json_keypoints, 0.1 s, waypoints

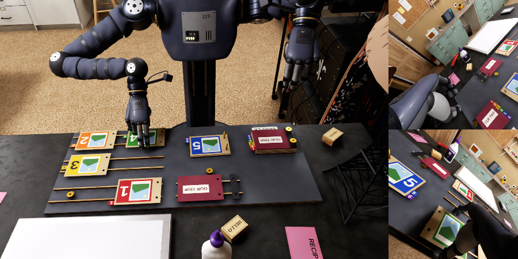R 433 -196 793, 2 -1 -100, 100 1 2, 96, tips 15 -9 124, 23 103 125, 6 103 126, -10 40 66, -21 39 59. L 528 220 1048, 0 0 -100, -97 25 0, 26, tips 15 -26 124, 24 -67 125, 7 -67 125, -10 -41 66, -21 -39 60. Base. Camera 1180 -25 1491, -74 -1 -68, 2 100 -4
{"right": {"points": [430.2, -195.8, 912.9, 374.9, -197.2, 791.6, 490.9, -195.8, 794.2], "thumb": [14.6, -9.4, 123.8], "index": [23.5, 102.7, 125.1], "middle": [6.3, 102.5, 125.9], "ring": [-9.6, 40.3, 66.1], "little": [-21.4, 39.4, 59.1]}, "left": {"points": [528.3, 220.3, 1168.4, 506.2, 226.1, 1048.5, 550.3, 214.7, 1048.4], "thumb": [15.0, -26.4, 124.3], "index": [23.7, -67.1, 125.5], "middle": [6.8, -66.8, 125.4], "ring": [-9.7, -40.5, 66.1], "little": [-21.1, -38.6, 59.9]}, "base": [0.0, 0.0, 0.000]}

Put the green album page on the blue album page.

{"right": {"points": [429.7, -196.6, 904.0, 375.3, -197.9, 782.7, 489.8, -196.7, 785.4], "thumb": [14.6, -9.6, 124.3], "index": [23.2, 103.1, 125.4], "middle": [6.2, 102.7, 125.8], "ring": [-9.7, 39.5, 65.6], "little": [-21.2, 39.4, 59.1]}, "left": {"points": [528.9, 220.5, 1167.9, 506.6, 226.4, 1048.0, 550.9, 214.9, 1047.9], "thumb": [15.2, -26.5, 124.3], "index": [23.7, -67.6, 125.5], "middle": [6.7, -66.7, 125.3], "ring": [-9.7, -40.6, 66.1], "little": [-20.8, -38.6, 59.9]}, "base": [0.5, 0.0, 0.000]}
